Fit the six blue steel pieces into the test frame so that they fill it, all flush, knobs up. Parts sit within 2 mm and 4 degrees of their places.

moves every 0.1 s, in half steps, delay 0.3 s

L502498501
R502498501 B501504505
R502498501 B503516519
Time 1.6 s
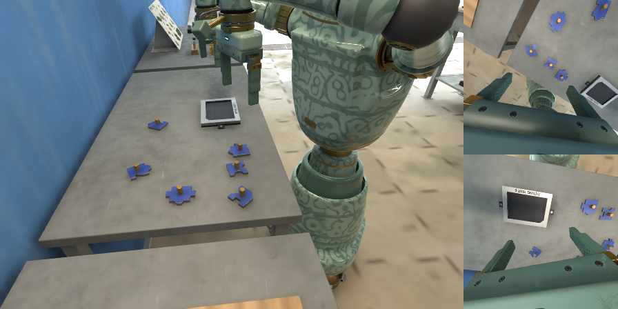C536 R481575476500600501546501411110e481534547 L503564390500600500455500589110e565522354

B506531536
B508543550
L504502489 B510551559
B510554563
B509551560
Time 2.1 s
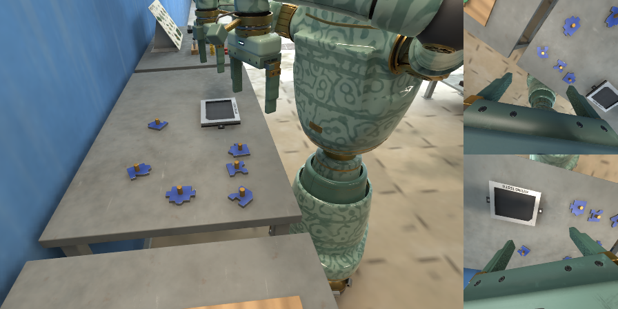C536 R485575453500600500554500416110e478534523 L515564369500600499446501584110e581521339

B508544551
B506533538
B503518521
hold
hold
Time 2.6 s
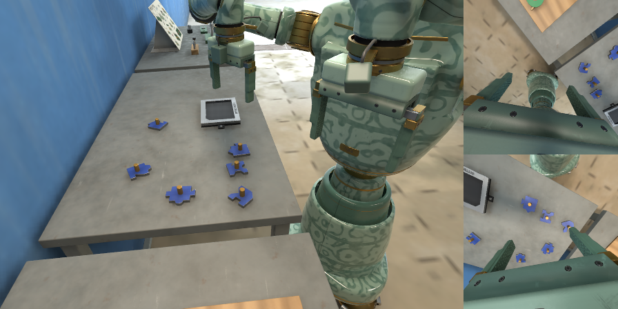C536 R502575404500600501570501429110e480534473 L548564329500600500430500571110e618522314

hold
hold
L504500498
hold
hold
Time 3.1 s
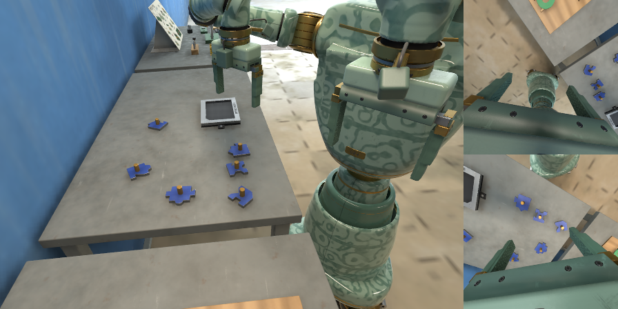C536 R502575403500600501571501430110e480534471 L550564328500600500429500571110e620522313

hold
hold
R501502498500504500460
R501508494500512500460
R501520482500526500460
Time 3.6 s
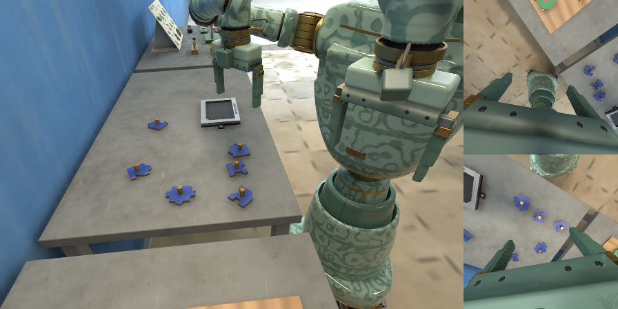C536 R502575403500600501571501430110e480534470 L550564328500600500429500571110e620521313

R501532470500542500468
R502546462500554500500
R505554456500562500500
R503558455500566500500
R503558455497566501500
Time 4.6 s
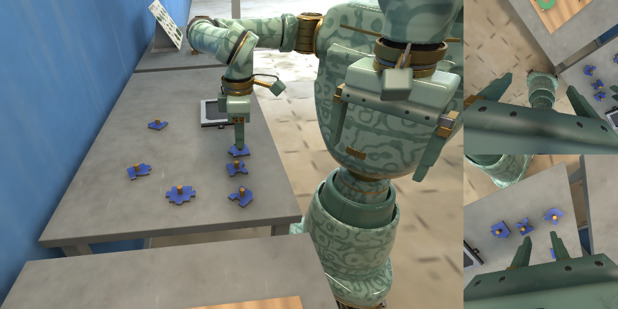C536 R503599384500600501485501401038e479550452 L550564328500600500429500571110e620521313

R502552473497540501500e509546477
R502542485499524502500e507534488
R501530494499512502500
R501518498
R500508500
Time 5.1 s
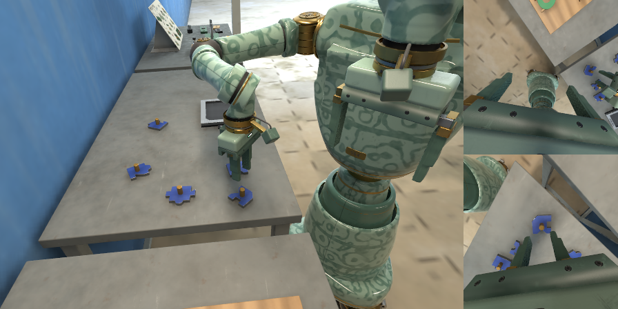C536 R503614375500600501445500417038e482561444 L550564328500600500429500571110e620521313

hold
hold
hold
hold
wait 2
R501498503
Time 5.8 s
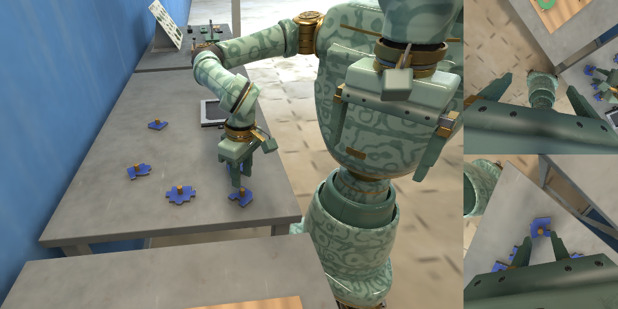C536 R503616375500600500443500418038e482563444 L550564328500600500429500571110e620521313

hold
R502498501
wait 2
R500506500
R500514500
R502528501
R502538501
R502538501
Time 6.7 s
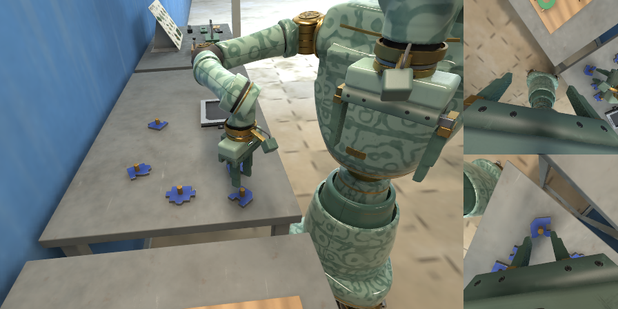C536 R503617375500600500443500418038e482564444 L550564328500600500429500571110e620521313

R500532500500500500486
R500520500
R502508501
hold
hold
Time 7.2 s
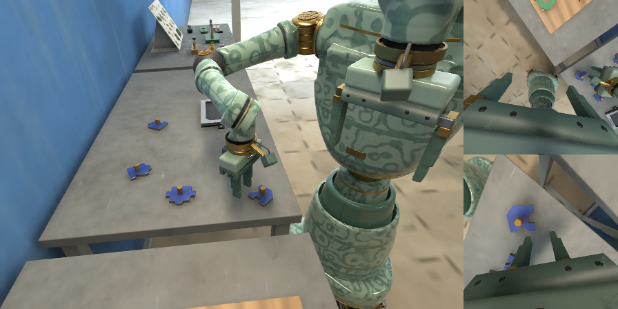C536 R504627375500600500443500418024e483569445 L550564328500600500429500571110e620521313

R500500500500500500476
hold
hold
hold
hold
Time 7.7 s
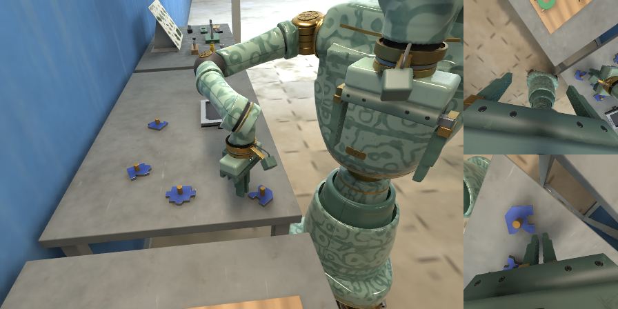C536 R504627375500600500443500418000e483569444 L550564328500600500429500571110e620521313

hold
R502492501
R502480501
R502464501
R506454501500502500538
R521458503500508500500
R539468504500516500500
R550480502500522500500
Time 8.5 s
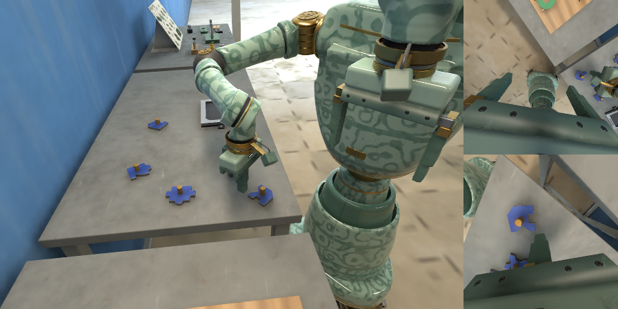C536 R504622375500600500443500418000e482565444 L550564328500600500429500571110e620521313

R552494503500522500500
R537502503500514500500
R521504503
hold
hold
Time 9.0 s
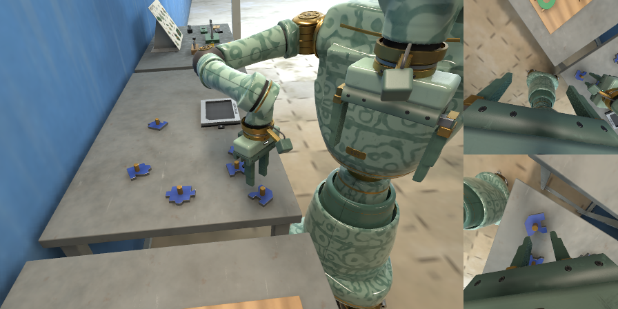C536 R515616376500600500430500428038e483565441 L550564328500600500429500571110e620521313

hold
R503506499
R505516499
R507528500
R504538500
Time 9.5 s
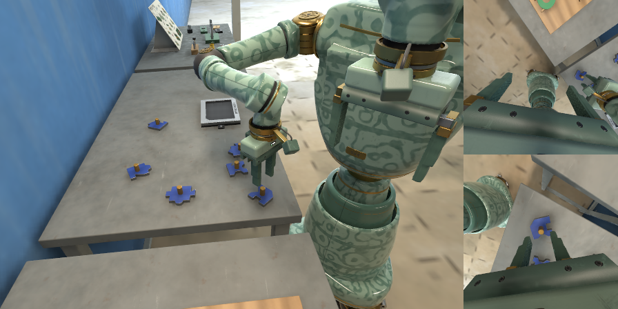C536 R517617376500600500430500429038e484566440 L550564328500600500429500571110e620521313

R502540501e505530503
R502532501500500500486e505528503
R502518501
R502508501
hold
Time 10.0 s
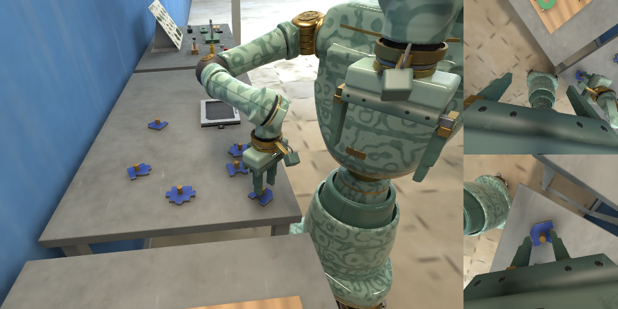C536 R518626376500600500430500429035e485572440 L550564328500600500429500571110e620522313

hold
R500500500500500500476
hold
hold
hold
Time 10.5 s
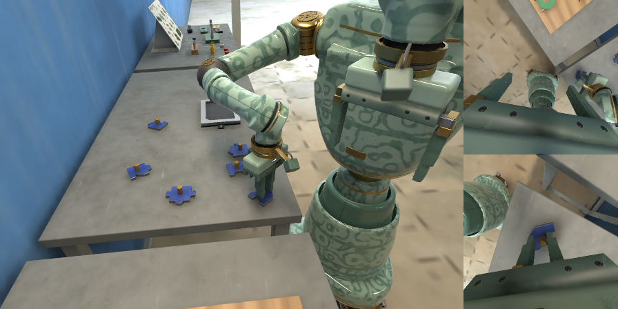C536 R518628376500600500430500429013e485573440 L550564328500600500429500571110e620522313

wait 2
R499492502
R499482502500502500500
R496462507500506500500
R492448518500512500500
R476446541500526500500
R461454565500544500500
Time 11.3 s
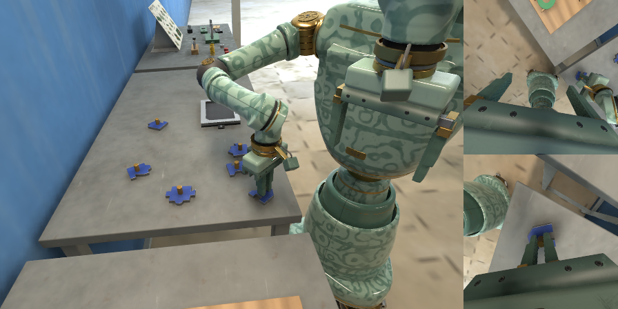C536 R518625376500600500429500430013e484571441 L550564328500600500429500571110e620522313

R449468586500558500500
R444484599501566498500
R445492605501570498500
R449498607502570501500
R449500609502570501500
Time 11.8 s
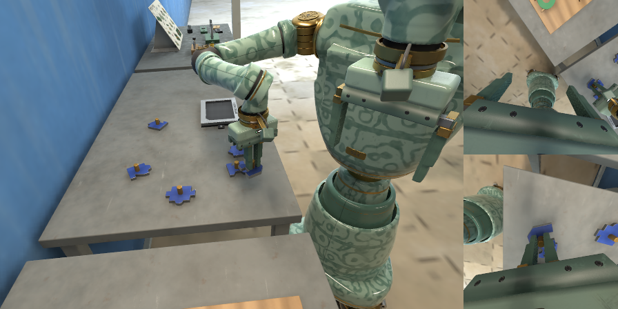C536 R508614392500600499408500461013e479567462 L550564328500600500429500571110e620522313

R451500610503570499500
R456498611503570499500
R458498610502570501500
R461498614502570501500
R465498614502568501500
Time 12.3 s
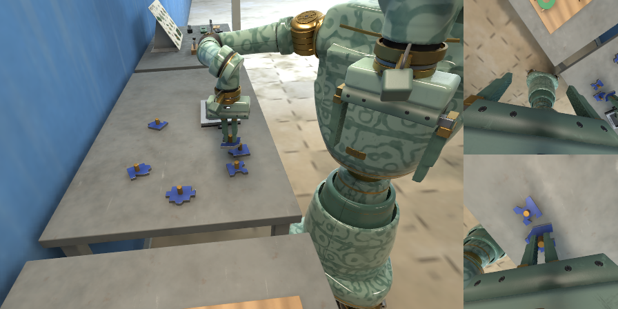C536 R494614422501600500404501527013e485563497 L550564328500600500429500571110e621522313

R468498613500568500500
R470498614500570500500
R473496612502568501500
R476498607502564501500
R481502591500554500500
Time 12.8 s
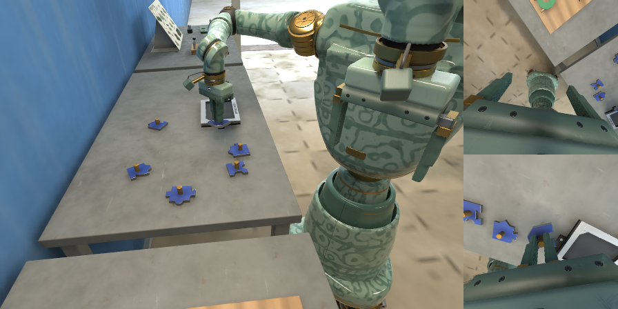C536 R484614453500600500441501581013e505545525 L550564328500600500429500571110e620522313

R486506571500542500500
R493514543502526501500
R498520520502512501500
R499522506
R501518503
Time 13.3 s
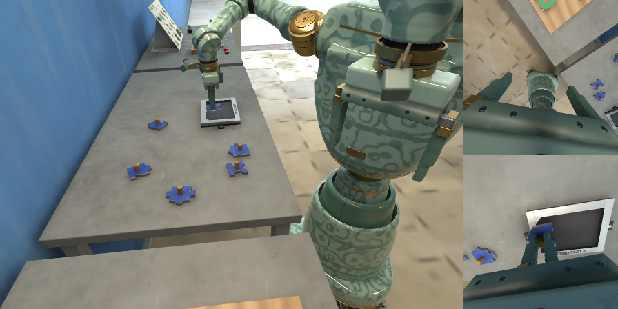C536 R479615478500600500489500599013e519536533 L550564328500600500429500571110e620522313

R502510501
R501504498
R501500498
hold
hold
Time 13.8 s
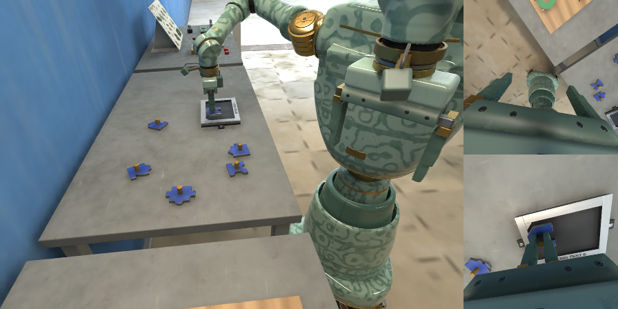C536 R479620479500600500492500600013e518537533 L550564328500600500429500571110e620522313

R498502499
R497506498
R497508498500498500500
R497508498
R498506499
R502506501
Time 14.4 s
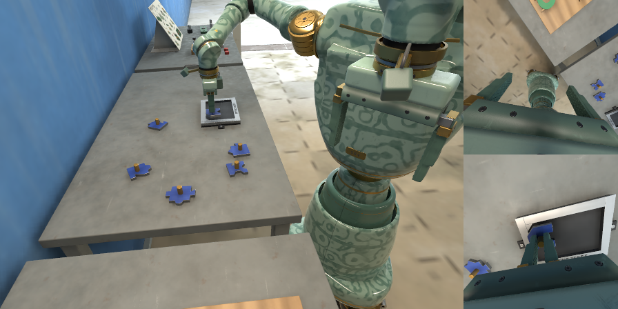C536 R478621479500600500491500600013e517538532 L550564328500600500429500571110e620522313

R502504501
R501504498
R500506500
R502506501
R503506499
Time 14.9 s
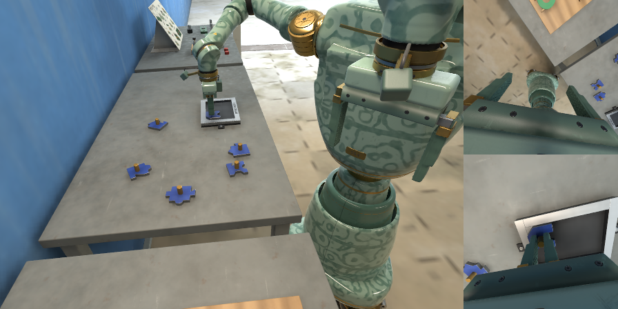C536 R478624479500600500490500600013e516538532 L550564328500600500429500571110e620522313

R500506500
R500504500
hold
hold
R500502500500500500511
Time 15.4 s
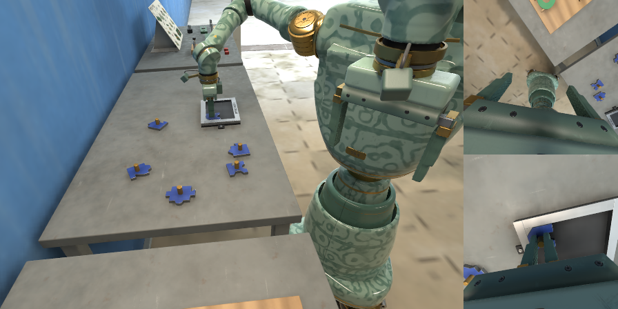C536 R478626479500600500491500600013e516539532 L550564328500600500429500571110e620522313

hold
hold
hold
R502496501500500500514
R502488501e503504502
R503476499e509502505
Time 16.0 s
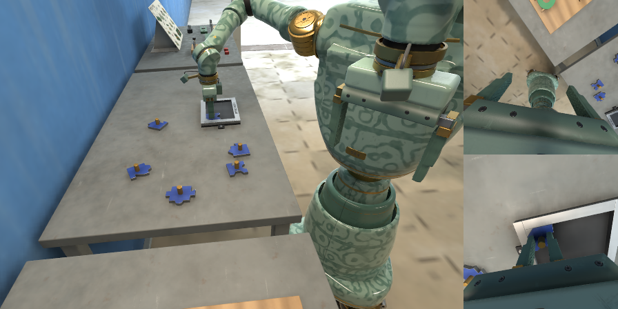C536 R477626478500600500490500600024e515539531 L550564328500600500429500571110e620522313

R503464499
R505462487500506500500
R511468465500514500500
R523480437500522500500
R538492408500534500500
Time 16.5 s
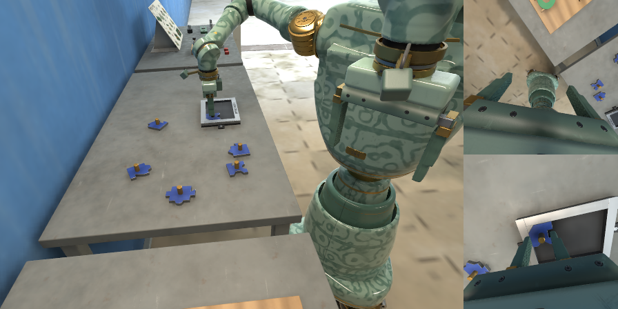C536 R478620478500600500491500600038e517538533 L550564328500600500429500571110e620522313

R549498390501540498500
R555500384498544499500
R558500386498546499500
R561500389498544499500
R558502402500540500500
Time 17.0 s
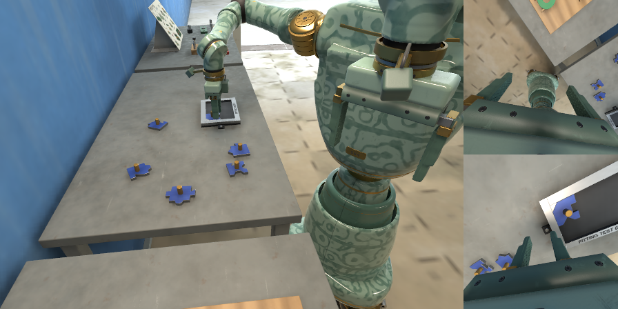C536 R487617455500600501520499598038e501549522 L550564328500600500429500571110e620521313

R548504422500536500500e452546412
R536504447498524499500
R521504473498510499500
R508504491
R501502498
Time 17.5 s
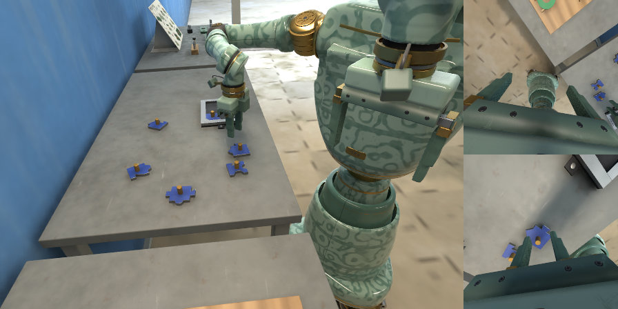C536 R501617429500600501555500584038e486564498 L550564328500600500429500571110e620521313

hold
R502500501
R502500501
hold
hold
R500504500
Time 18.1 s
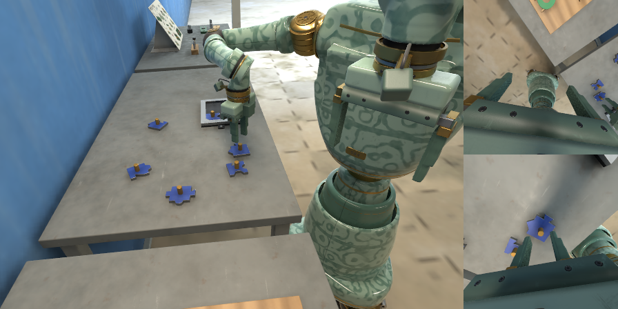C536 R503618426500600500557500582038e485565497 L550564328500600500429500571110e620522313

R500512500
R502524501
R502532501
R500532500
R500528500500500500486
R502516501
R502506501
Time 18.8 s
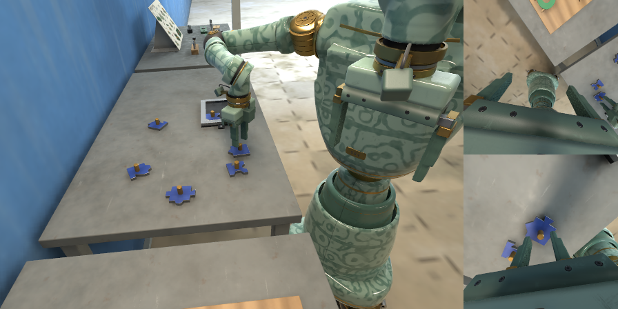C536 R503624426500600500557500582038e486567497 L550564328500600500429500571110e620522313

hold
hold
R500500500500500500476
hold
hold
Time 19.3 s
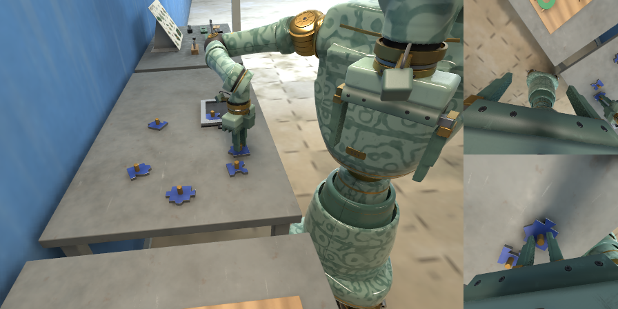C536 R503627426500600500557500582024e486568496 L550564328500600500429500571110e620522313

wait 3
R502492501
R501482503
R496464507
R491450516
R478448538499502502500
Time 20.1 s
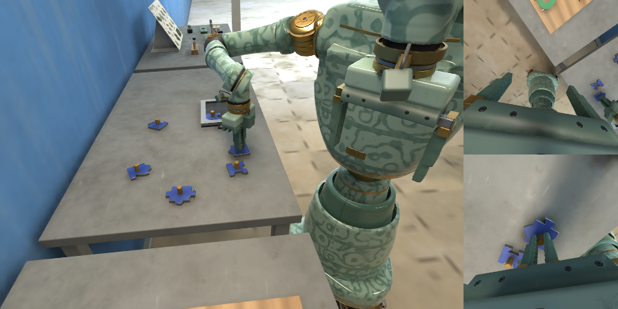C536 R503626426501600500557499582013e486568497 L550564328500600500429500571110e620522313

R464456565500504500500
R459472585500506500500
R460486599500506500500
R468494606502506501500
R477496610502506501500
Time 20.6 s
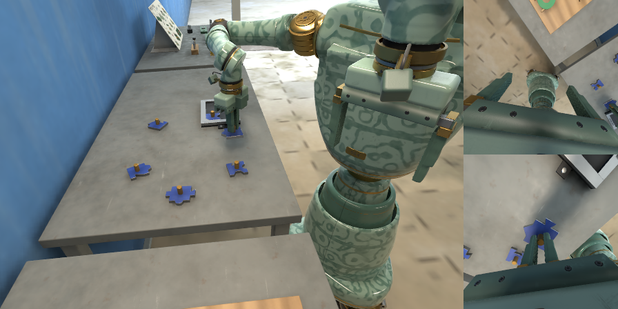C536 R496615440501600500559500581013e493556512 L550564328500600500429500571110e620522313

R488496611502508501500e597438569
R498498606502508501500e596450557
R506502589
R508508570500502500500
R506516541
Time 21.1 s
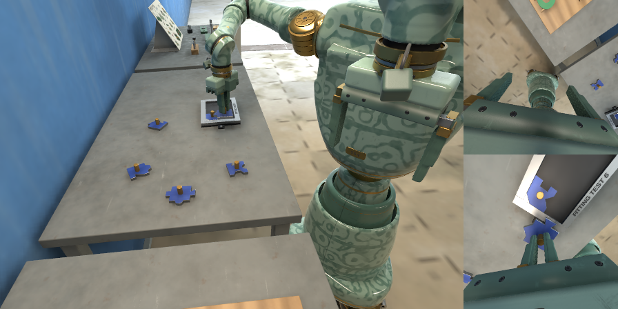C536 R491614469500600500564500577013e518538533 L550564328500600500429500571110e620522313

R502522520
R500522507
R502516501
R503510499
R500504500
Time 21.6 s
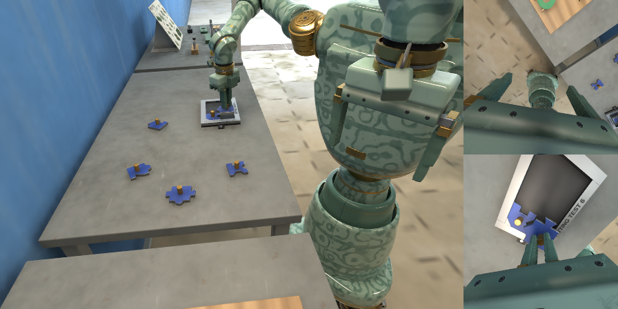C536 R492620480500600500565500576013e526535536 L550564328500600500429500571110e620522313

hold
hold
hold
R502500501
R502502501
R502504501
